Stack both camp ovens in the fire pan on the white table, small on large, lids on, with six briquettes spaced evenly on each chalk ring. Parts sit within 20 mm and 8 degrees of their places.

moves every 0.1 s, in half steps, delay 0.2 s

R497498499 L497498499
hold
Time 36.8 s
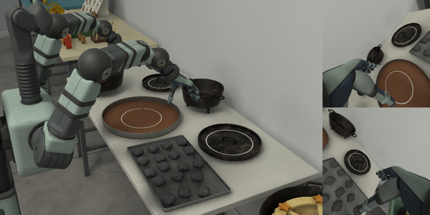C528 R521649553500600500590500544081t513490603i518589604m503590605r489590602e459590484 L467652640499600500410499456081t513510603i518411604m503411605r489410602e410589574

Li501500500r500509501
Lm501500500r500536496
Li502500500m502500500r502554473
Lr502545457
Lr502522461
hold
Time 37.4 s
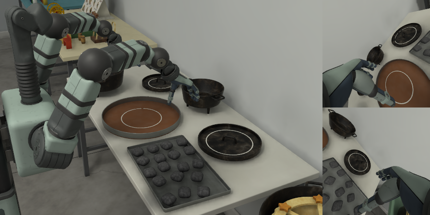C528 R521648553500600500590500544081t513490603i518589604m503590605r489590602e459590484 L467652640499600500410499456081t513510603i519411604m504411605r489445597e410589574

hold
Lr500499496
hold
Ri501500500r500491501
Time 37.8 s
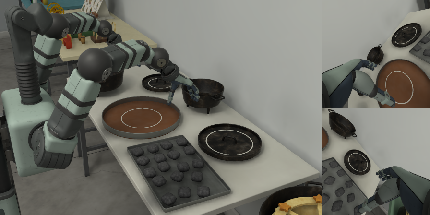C528 R521648553500600500590500544081t513490603i518589604m503590605r489590602e459590484 L467652640499600500410499456081t513511603i520411604m505411605r491467559e410589574

Rm501500500r500464495
Ri502500500m502500500r502446473
Rr502456456
Rr502479460
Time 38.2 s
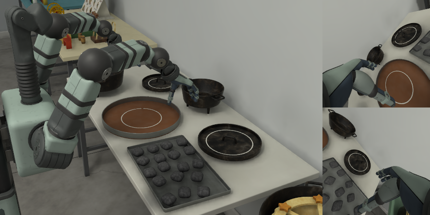C528 R521648553500600500590500544081t513490603i518589604m503590605r489577603e459590484 L467652640499600500410499456081t513511603i520411604m505411605r491466556e410589574

hold
hold
Rr500500497 L499500503
L501508523
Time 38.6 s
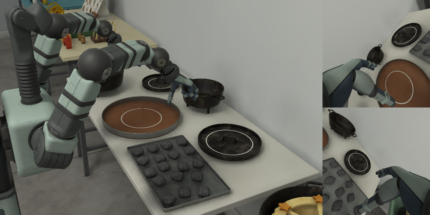C528 R521648553500600500590500544081t513489603i520589604m505590605r491534559e459590484 L467652640499600500410499456081t513511603i520411604m505411605r491466556e410589574

L500516549
L502524575
L503526587
L503528589
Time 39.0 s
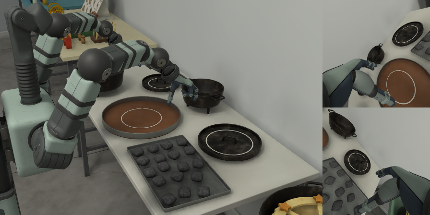C528 R521648553500600501590500544081t513489603i520589604m505590605r491534556e459590484 L468653645499600500410499456081t513511603i520411604m505411605r491466556e411589579

L503526583
L502520570
L502514553
L500508528
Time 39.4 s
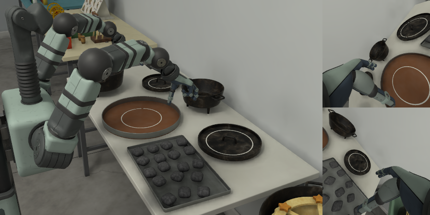C528 R521649553500600500590500544081t513489603i520589604m505590605r491534556e459590484 L469659663499600499410499456081t513511603i520411604m505411605r491466556e413594597

L499502507501498497500
hold
hold
hold
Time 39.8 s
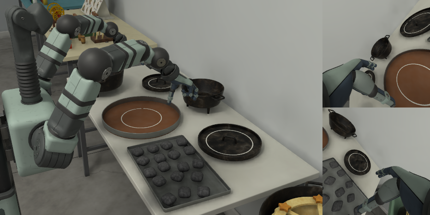C528 R521648554500600500590500544081t513489603i520589604m505590605r491534556e459590484 L470662671499600500410499456081t513511603i520411604m505411605r491466556e413597604

R499500498
L499498496
L498496494
hold
hold
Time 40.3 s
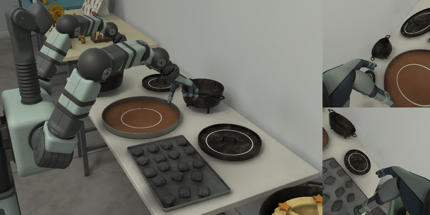C528 R521649553500600500590500544081t513489603i520589604m505590605r491534556e459590484 L469662670500600500410500456081t513511603i520411604m505411605r491466556e413597603

hold
R499498498 L499496498
R499488498e503492503 L499488498e505494502
R499472498e503474503 L499472498e505478502
R497456497e501460504 L499456496e503462503
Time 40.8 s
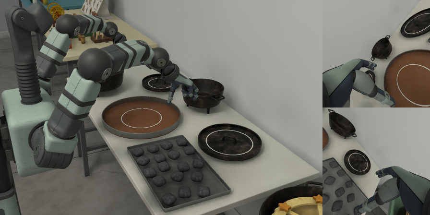C528 R521648553500600500590500544081t513489603i520589604m505590605r491534556e459590484 L469661670500600500410500456081t513511603i520411604m505411605r491466556e413597603

R497452497e501456504 L499452496e501458504
R499458496e503458503 L499458496e503460503
R499472498e505470502 L499472498e504472505
L499488498
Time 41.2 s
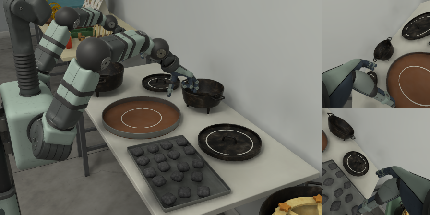C528 R521639553500600500590500544081t513489603i520589604m505590605r491534556e459583484 L469652670500600500410500456081t513511603i520411604m505411605r491466556e414589603

hold
hold
hold
hold
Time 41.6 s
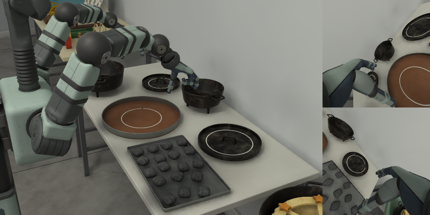C528 R522638553500600500590500544081t513489603i520589604m505590605r491534556e459579484 L470650670500600500410500456081t513511603i520411604m505411605r491466556e414586603

B501502501
B504509505
B509521513
R498500505 B513533520
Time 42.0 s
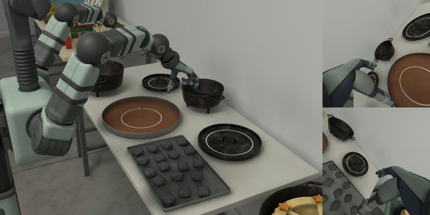C528 R521637554500600501590500544081t513489603i520589604m505590605r491534556e459579484 L469650670500600500411500455081t513511603i520411604m505411605r491466556e414586603

B517544526
B521553531
B523559535
B523560536
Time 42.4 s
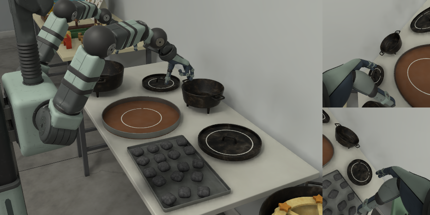C528 R518638578500600501587500550081t513489603i520589604m505590605r491534556e460579502 L459650691500600500413500450081t513511603i520411604m505411605r491466556e408586618

B523559535
B522555533
B519549530
B516541525
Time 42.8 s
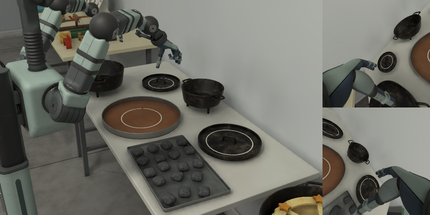C528 R508637619500600500581500559081t513489603i520589604m505590605r491534556e459579536 L437650726500600500419500441081t513511603i520411604m505411605r491466556e395586646

B512530518
B507517511
hold
hold
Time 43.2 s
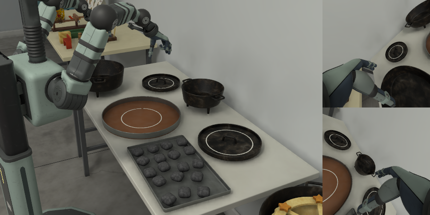C528 R499637645500600500577500564081t513489603i520589604m505590605r491534556e456579560 L422651746500600499423500436081t513511603i520411604m505411605r491466556e384585665

hold
hold
hold
hold
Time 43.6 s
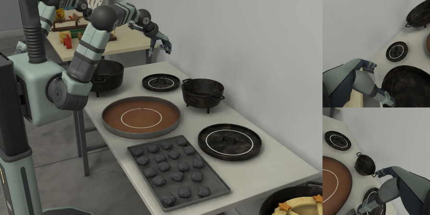C528 R500637643500600501577499564081t513489603i520589604m505590605r491534556e456579562 L422649744500600500423500436081t513511603i520411604m505411605r491466556e383585667

hold
hold
hold
hold
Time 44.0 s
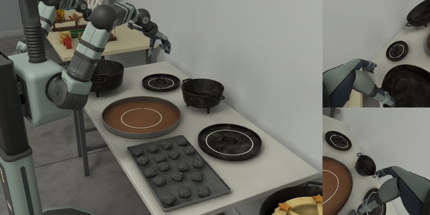C528 R499637645500600500577500564081t513489603i520589604m505590605r491534556e455579562 L421650746500600500423500436081t513511603i520411604m505411605r491466556e383586667

R509518475500506500500t500501500i500496501m500499500
R519538449500512500500t500504501i500493501m500496500
R526554425500518500500t500507501i500493501m500492500
R530560415500522500500t500508501i500495500m500495500
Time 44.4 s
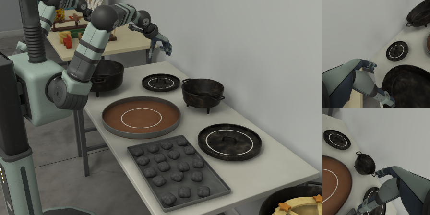C528 R501640641500600500579500562081t513490603i520587605m505589605r491534556e456579561 L421650746500600500423500436081t513511603i520411604m505411605r491466556e383586667

R533566411500522500500i500497500m500495500
R531566412500522500500t500504501m500498500
R531566412500522500500t500514501i500493501m500492500r500500498
R531564412500522500500t500501500i501500500m500498500r501500500
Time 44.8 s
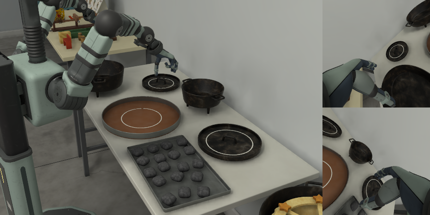C528 R507653624500600501587500549070t513498605i520580605m505582605r491534556e461580552 L421650746500600500423500436081t513511603i520411604m505411605r491466556e383586667

R531566412500522500500t500505500i500497500m500497500r500500499
R532566414500522500500t500494499i500503499m500502500r500500501
R532566414500522500500e534532462
R532564414500522500500t500495499e534536462
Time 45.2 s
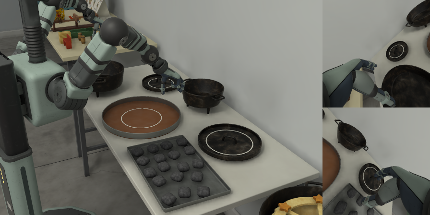C528 R514667606500600501594499535061t513504605i520577606m505578605r492534555e466584542 L422650746500600500423500436081t513511603i520411604m505411605r491466556e383586667

R531564412500522500500e530536462
R530564413500522500500e527538465
R530564415500522500500e527540465
R532566414500522500500e527544465
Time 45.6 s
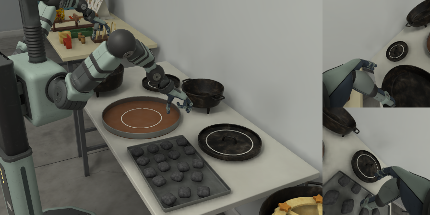C528 R521681588500600501598500519068t513499604i520579605m505580605r492534555e472591533 L422650746500600500423500436081t513511603i520411604m505411605r491466556e383585667

R532566414500522500500e524546464
R532564414500522500500e520548464
R530564415499522498500e518548465
R530564415499522498500e517550467
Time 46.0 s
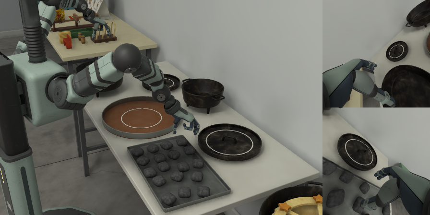C528 R529695570500600502600500503068t513499604i520579605m505580605r492534555e477600525 L422650746500600500423500436081t513511603i520411604m505411605r491466556e383585667

R531562416500522500500e514548471
R530560419500522500500e513548473
R524550432500518500500
R518538448499514498500
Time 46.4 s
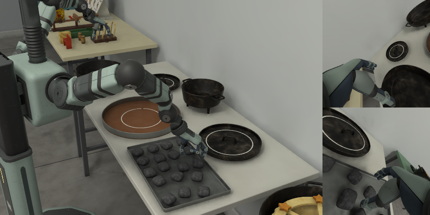C528 R536709552500600502599500487068t513499604i520579605m505580605r492534555e480610517 L422650745500600500423500436081t513511603i520411604m505411605r491466556e383586667

R508520471
R500506489
R497498499500500500500
R498496501
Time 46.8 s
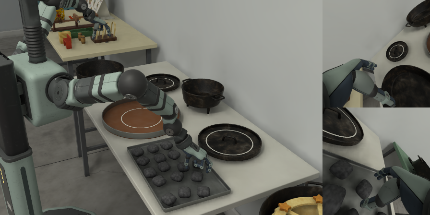C528 R539716543500600501598500479068t513499604i520579605m505580605r492534555e481617513 L422650745500600500423500436081t513511603i520411604m505411605r491466556e383585667

hold
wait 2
R496496500
hold
hold
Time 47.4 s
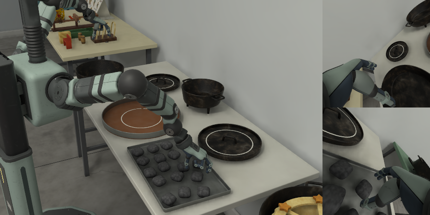C528 R539716543500600501598500479068t513499604i520579605m505580605r492534555e481617513 L422650745500600500423500436081t513511603i520411604m505411605r491466556e383585667

hold
R500510500t500505500i500495500m500497500
R502524499499502498500t500508500i500492500m500493500
R501534497t500511500i500489500m500490500
R501534497t500512500i500489500m500489500
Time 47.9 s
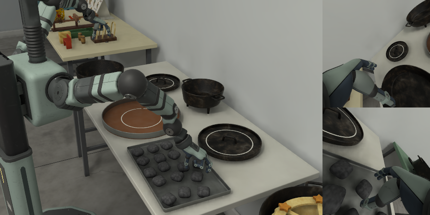C528 R539716543500600501598500479067t513500604i520578605m505579605r492534555e482617513 L422650745500600500423500436081t513511603i520411604m505411605r491466556e383585667

R499528498t500505500i500495500m500490500
R497518499500500500500t500504500i500495500m500495500
R496508500t500503500m500496500
Rt500504500i500498500m500499500
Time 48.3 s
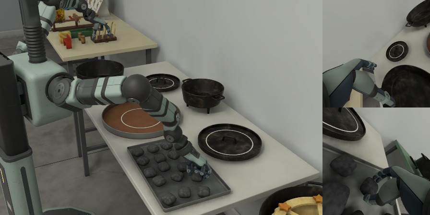C528 R540723543501600501598499478042t513512604i520566605m505567605r492534555e484622515 L422650745500600500423500436081t513511603i520411604m505411605r491466556e383585667

Rt501511499i499495500m500495499r500500498
R497502499t502519497i499491499m500491498
Rt502519496i499490498m500491497r500500497
Rt502521496i499489498m500489497
Rr500500498
R496498500r500500498
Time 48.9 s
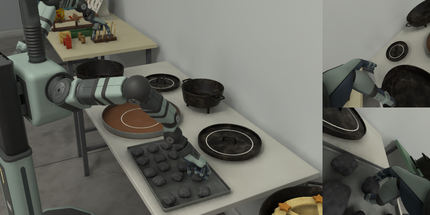C528 R540724543501600501598499478039t513513604i520564605m505564605r492534553e485622515 L422650745500600500423500436081t513511603i520411604m505411605r491466556e383585667

R495478504r500500498
R491454514500496500500
R481438540500486500500t501520496m500491498r500500498e486462502
R468438565500476500500e487460510
R460456587500468500500e498468527
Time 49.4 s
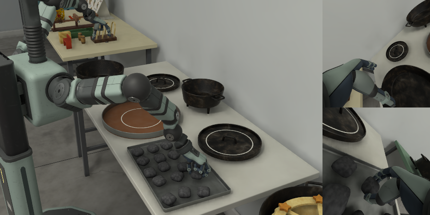C528 R539720544501600501598500479038t513513604i520564605m505564605r492534551e483619515 L422650745500600500423500436081t513511603i520411604m505411605r491466556e383586667

R455478598500464500500t501519497i500491499r500501498e510478541
R453492603500464500500t501518497e518488549
R454496605500464500500
R454498605500464500500t501517497m499492498r500501499
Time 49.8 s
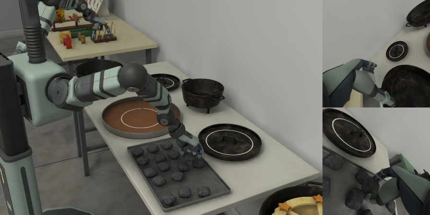C528 R532711561501600501600499500039t513513604i520564605m506564605r492534549e483612519 L421650745500600500423500436081t513511603i520411604m505411605r491466556e383586667

R453498603500462500500t501515497i499492498
R453498603500462500500t501514498i499493499m499493499r500501499
R453498603502464499500
R453500603503464501500
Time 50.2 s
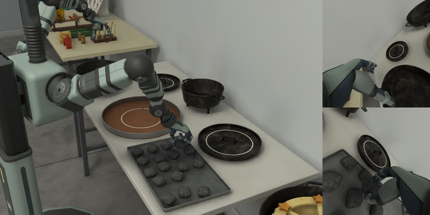C528 R522711583501600500596499526039t513513605i520564605m505564605r492535547e486610532 L422650746500600500423500436081t513511603i520411604m505411605r491466556e383586667

R454498605501462502500m500493498
R454498605500462500500e503506572
R456498604502464499500
R455500602502464499500
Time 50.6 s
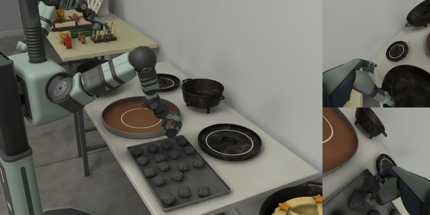C528 R513711605500600501586500551039t513513605i520564605m505564606r492536546e488609548 L422650746500600500423500436081t513511603i520411604m505411605r491466556e383585667

R455498602500462500500
R453498603500462500500
R453498603502464499500
R455500602502464499500
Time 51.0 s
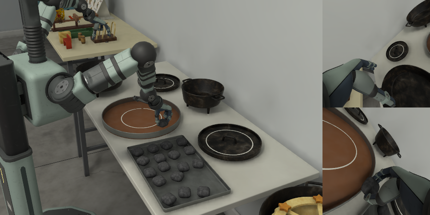C528 R503711628500600500569500573039t513513605i520564605m505564605r492536546e487610563 L422650746500600500423500436081t513511603i520411604m505411605r491466556e383586667

R455500602500464500500
R455498602501464502500
R455498602501462502500
R455498602502462499500
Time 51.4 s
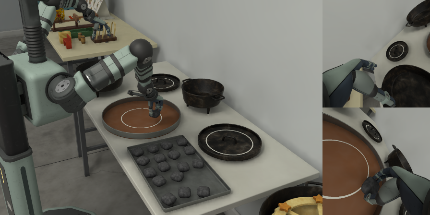C528 R494712650500600500547500588039t513513605i520564605m505564605r492536546e484613578 L422650746500600500423500436081t513511603i520411604m505411605r491466556e383585667

R455500602502464499500e473544567
R456508600502466499500
R458520594500466500500
R466536576500472500500
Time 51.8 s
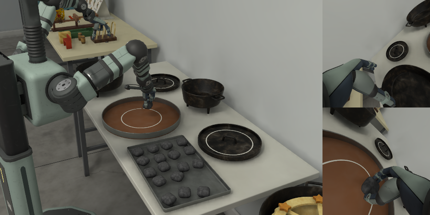C528 R484712672500600500522500598039t513513605i520564605m505564605r492536546e478619592 L421650746500600500423500436081t513511603i520411604m505411605r491466556e383585667

R476546553502480499500
R487546527502490499500
R496538510502496499500
R500520500
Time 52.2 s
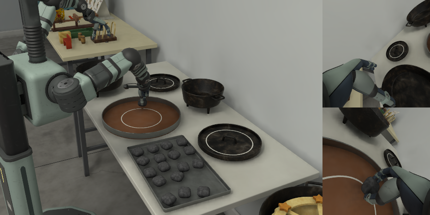C528 R477719689499600500501500600039t513513605i520564605m505564605r492536546e471632604 L421650746500600500423500436081t513511603i520411604m505411605r491466556e383586667

hold
hold
hold
hold
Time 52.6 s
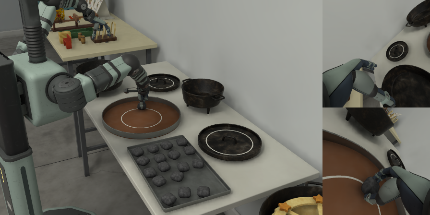C528 R477724691500600501499499600039t513513605i520564605m505564605r492536546e470637606 L421650746500600500423500436081t513511603i520411604m505411605r491466556e383585667

Rt502515498
R502500495
hold
hold
hold
